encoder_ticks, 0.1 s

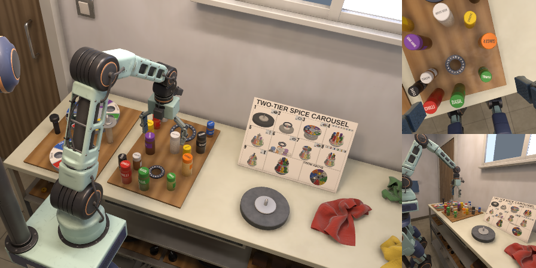R joints 3 18 -6 109 2 53 -9, 468 -59 248, 0 0 -100, 0 -100 0, 138. Torso joints 407. Base. Camera -532 -519 1302, 70 22 -68, 36 -93 6
2077,2255,1980,3293,2071,2646,1941,138,407,0,0,2048

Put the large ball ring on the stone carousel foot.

2080,2253,1981,3295,2075,2645,1935,138,407,4,8,2073
